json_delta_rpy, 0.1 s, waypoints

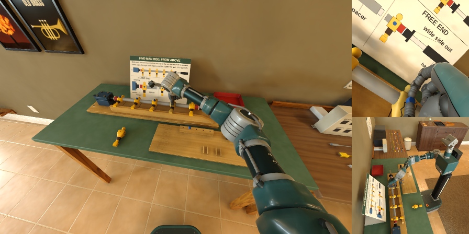R 723 8 78, -1 0 -100, 98 -18 -1, 0, tips 17 37 106, 20 60 108, 7 44 63, -10 42 57, -22 42 51. Base. Head 0 44. Camera 147 -10 528, 71 0 -70, 0 -100 -1

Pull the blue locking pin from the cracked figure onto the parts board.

{"arm": {"position": {"x": 0.2, "y": 0.5, "z": 9.5}, "rotation": {"roll": -0.1, "pitch": -0.4, "yaw": 0.0}, "thumb": {"thumb_x": 3.0, "thumb_y": 18.5, "thumb_z": -13.0}, "index": {"index_x": 2.5, "index_y": -19.5, "index_z": -14.0}, "middle": {"middle_x": 0.0, "middle_y": -0.6, "middle_z": 0.9}, "ring": {"ring_x": -1.0, "ring_y": 1.0, "ring_z": -0.9}, "little": {"little_x": 0.3, "little_y": 0.0, "little_z": -0.1}}, "head": {"pan": -0.2, "tilt": 0.0}}
